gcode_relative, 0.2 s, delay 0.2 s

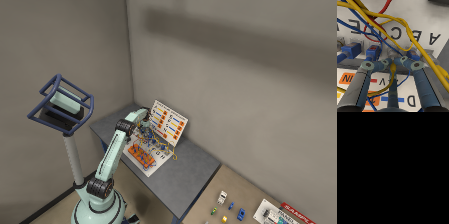R 553 258 74, 0 0 -100, 36 93 0, 6, tips 0 -10 145, 10 5 145, -11 7 146. Base. Camera -123 -543 1191, 60 48 -64, 67 -74 7

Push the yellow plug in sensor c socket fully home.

G91 G1 X0.1 Y-2.2 Z-0.3 A0.0 B0.0 C0.0 S38.4
